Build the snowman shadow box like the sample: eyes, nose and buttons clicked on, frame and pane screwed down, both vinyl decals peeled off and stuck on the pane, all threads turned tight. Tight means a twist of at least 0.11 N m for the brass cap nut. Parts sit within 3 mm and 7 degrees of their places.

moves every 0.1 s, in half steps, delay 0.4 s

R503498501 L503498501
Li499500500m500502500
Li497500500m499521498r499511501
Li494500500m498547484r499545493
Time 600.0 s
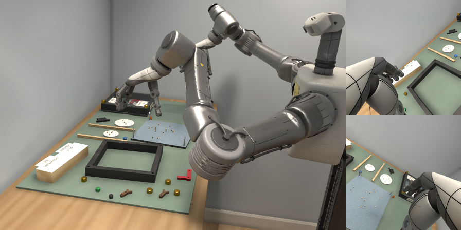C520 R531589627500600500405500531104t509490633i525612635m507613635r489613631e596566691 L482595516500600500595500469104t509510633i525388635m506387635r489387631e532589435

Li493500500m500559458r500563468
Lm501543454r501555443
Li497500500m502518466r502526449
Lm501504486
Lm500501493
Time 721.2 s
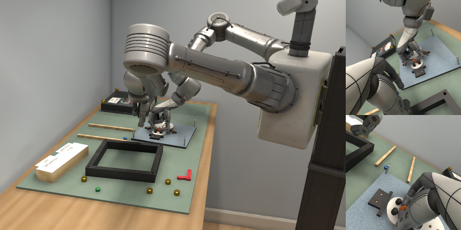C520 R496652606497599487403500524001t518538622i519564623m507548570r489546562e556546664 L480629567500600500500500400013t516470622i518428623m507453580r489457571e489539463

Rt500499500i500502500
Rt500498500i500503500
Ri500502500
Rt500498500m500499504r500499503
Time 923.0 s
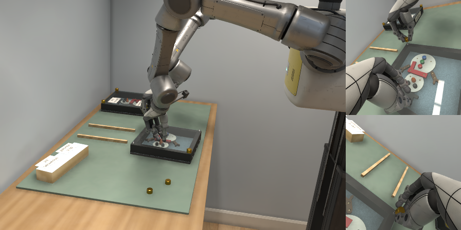C520 R486638612500600500402500518010t516536634i527562636m507563635r489546560e546521652 L499638560526597501560485421005t517460635i526439635m506439635r489457571e512508505

Rt499518494
R503496494t499518494 L501500495
Rt499518494 L501500495
Rt499518494
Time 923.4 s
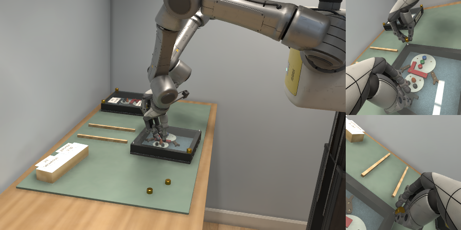C520 R486638612500600500402500518010t516536634i527562636m507563635r489546560e546521652 L499638560526597501560485422005t517460635i526439635m506439635r489457571e512508505

Rt499518494
Rt499518494
R501498497t499519493i497490496m499490495
R499502494t499519493 L502506496
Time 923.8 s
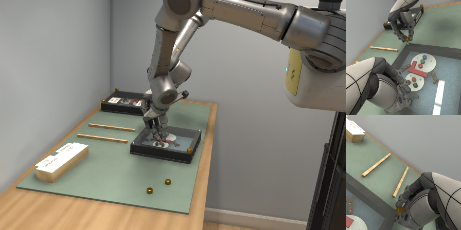C520 R486638612500600500402500518010t516536634i527562636m507563635r489546560e546521652 L499639559526597501560485422005t517460635i526439635m506439635r489457571e512509504

R498506492t499519493 L502514496
R499508494t499520493 L501514497
R501508497t499520493 L502510499
R502504499t499520493 L503508498
R502502499t499520493 L503508498
R502502496t499520493 L504508495m501498502
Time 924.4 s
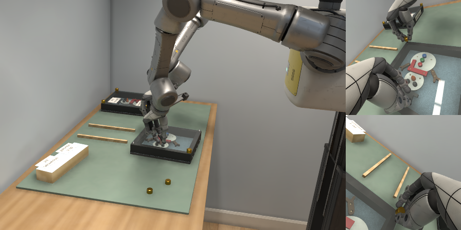C520 R485640611500600500402500518010t516536634i526561635m506562635r489546560e545522651 L499641559526597501560485422005t517460635i526439635m506439635r489457571e511511504

R502502496500502500500t499520493 Lm501497503
R501502497500518500500t499520493 Lm501496503
R502498496500538500500t499520493 Lm500494504
R502498496500558500500t499520493
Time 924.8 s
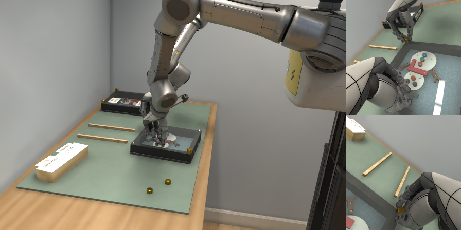C520 R485641611499600500402500518010t516536634i526561635m506562635r489546560e545523651 L498642560525597501560485421004t517460635i526439635m506442633r489457571e511512504

R500500496502576499500t499520493e468530461 Lm500493504
R501498497502594499500t498520493 Lm501493505
R501498497500606500500t498520493m500491496 Lm501492505
R501500497500612500500t498520493 Lm501491505
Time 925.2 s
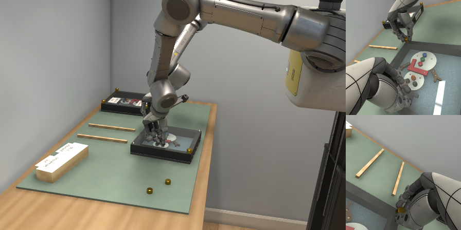C520 R485641611499600500410500543010t516536634i526561635m506562635r489546560e542526649 L499642560525597501560485421004t517460635i526439635m507442633r489457571e511512504

R501498497500614500500t498520493
R501498497500614500500t498520493 Lm500490505
R501500497499614498500t498520493
R501498497499614498500t498520493 Lm500489506
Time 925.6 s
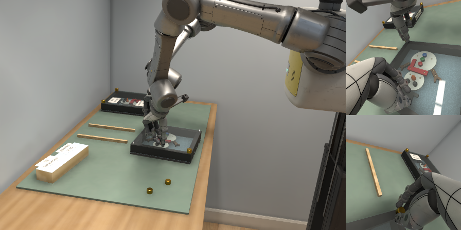C520 R485641611499600500465500594010t516536634i526561635m507562635r489546560e535535639 L498642560525597501560485421004t517460635i526439635m507442634r489457571e511512504

R502498496500614500500t498520493
R502500496500612500500t498519493 Lm501488506
R502500496500612500500t498519493 Lm501487506
R502498496500612500500t498519493
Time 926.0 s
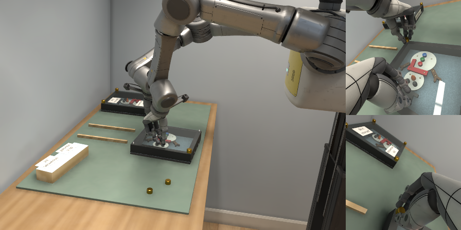C520 R485641611500600500549500587010t516536634i526561635m507562635r489546560e532547630 L499642560525597501560485421004t517460635i526439635m506441634r489457571e511512504

R503498498500612500500t498519494 Lm501486506
R503500498498610501500t498519494 Lm501485506
R503500498498612501500t498520494
R503498498500612500500t498520493 Lm501484507
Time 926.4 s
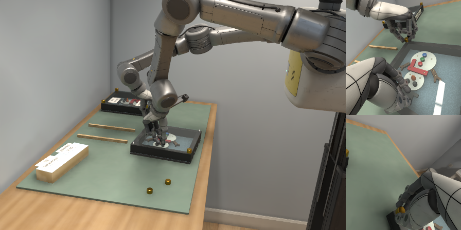C520 R485641611500600500598500519010t516536634i526562635m507562635r489546560e533557627 L499642560525597501560485422004t517460635i526439635m507441634r489457571e511512504

R502500496501612502500t498520493
R502500496499612503500t498520493 Lm501484507
R503500498499614503500t497520493 Lm501483507
R502500499499612503500t497521493e588504583
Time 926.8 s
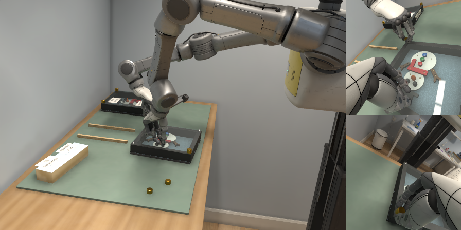C520 R486641611501600501578500438010t516535635i526561635m507562635r489546560e541564637 L499642559525597501560485422004t517460635i526439635m507441634r489457571e511512504

R502500499499612503500t497521493 Lm502483507
R503500498499612503500t497520493 Lm502482507
R502498496498606504500t497520493
R502494496498568504500t497520493i498491497e524462530
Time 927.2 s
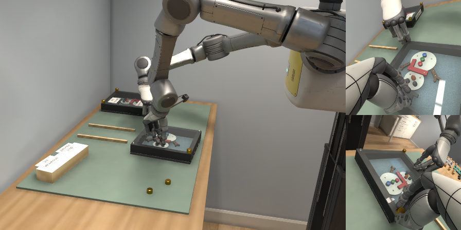C520 R486641611501600501504501400010t516535634i526561635m507562635r489546560e558566657 L499642559525597501560485422004t517460635i526439635m507441635r489457571e511512504

R502492496499524503500t497520493 Lm501481507
R502492496t497520493
Rt497520493
Rt497520493 Lm501480507
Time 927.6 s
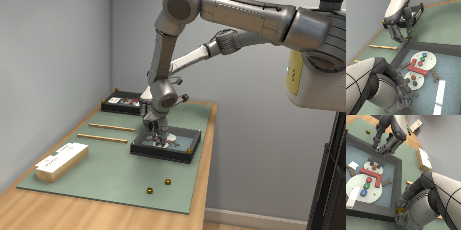C520 R485641611501600500437501423010t516536634i526561635m507562635r489546560e570559668 L499642559525597501560485422004t517460635i526439635m507440635r489457571e511512504

Rt497520493
Rt497516495i498493498m499492497 Lm501479507
R502496499500496500500t499506498i499497499m500497499
R502498499500488500500t500499500i500501500m501500500
R500494500500454500500m500500499 Lm502479508
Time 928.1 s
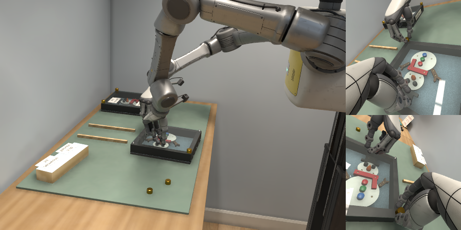C520 R486641611500600500435500424010t516536634i526561635m507562635r489546560e570559668 L499642559525597501560485422004t517460635i526439635m507440634r489457571e511512504

R500490500502414499500i500501500m500501500
R499488498500394500500t500499500 Lm502479508
R499488498500388500500t500497500i500502500m500502500 L502510499
R499492498502386499500t499494500i500507500m500506500r500499503
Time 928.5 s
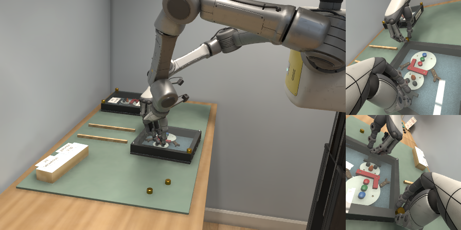C520 R486640611500600500449500414013t516534635i526563636m507564636r489546560e569561667 L499642559525597501560485422005t517460635i526439635m507439635r489457571e511512504

R500496496502386499500t499496500i500508500m500507500r500499506 Lm501478508
R500498496502386499500t500498500r500499506
R501498497504388500500r500499506 Lm501477508
R501496497504386500500r500499505
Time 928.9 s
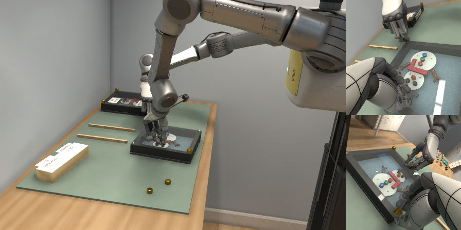C520 R485639611499600499529499404018t515532635i526565636m507566636r489546561e553564653 L499642559525597501560485422004t517460635i526439635m507440635r489457571e511512504

R499498498504386500500r500499504 Lm502476508
R500498500504386500500
R502498499505386501500
R503498501505386501500i499500500r500500501
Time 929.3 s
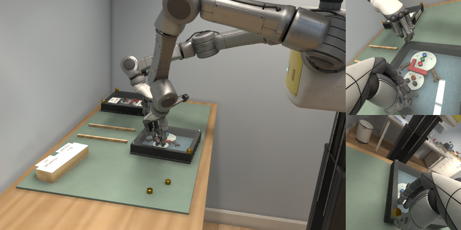C520 R485638611499600498592500460026t515529634i526571636m507572636r489544569e537560634 L499641559525597501560485422005t517460635i526439635m507440635r489457571e511512504

R501498502504386500500 Lm501476508
R501498502503386501500 Lm501475508
R501498502501386502500
R503498501501388502500
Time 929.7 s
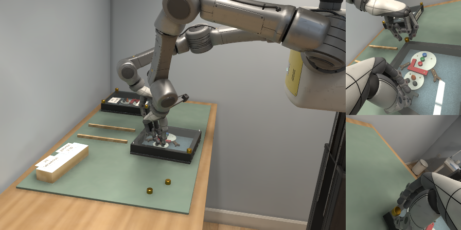C520 R486638610500600499590501544026t515529634i526571636m507572636r489544571e532552628 L499641559525597501560485422005t517460635i526439635m507440635r489457571e511512504

R502500499502388499500
R502500499502388499500
R503498501500388500500
R501500502500388500500 Lm502475508
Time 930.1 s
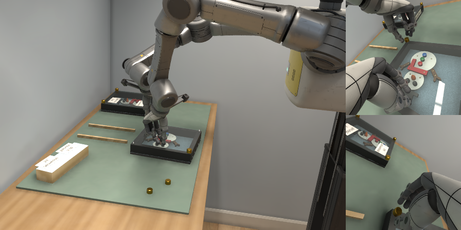C520 R486638611499600500524501597026t515529634i525571636m507572636r489544571e532540633 L499641559525597501560485422005t517460635i526439635m507440635r489457571e511512504

R501506502500390500500e532462546
R501510502498390501500
R501512502498392501500 Lm502474507
R504510502498426501500
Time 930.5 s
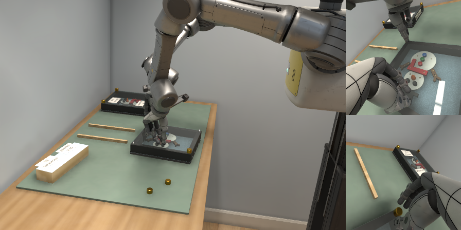C520 R486639611500600501441500581026t515530634i525571636m507572636r489544571e538530642 L499641559525597501560485422005t517460635i526439635m507439635r489457571e511512504

R501502502498472501500
hold
hold
hold
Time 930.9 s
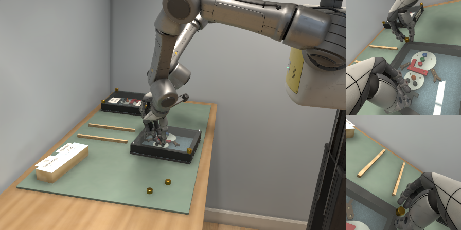C520 R486641611500600501402500519026t515530634i525571636m507572636r489544571e545524651 L499641559525597501560485422005t517460635i526439635m507439635r489457571e511512504

hold
R500500500
R498502501
hold
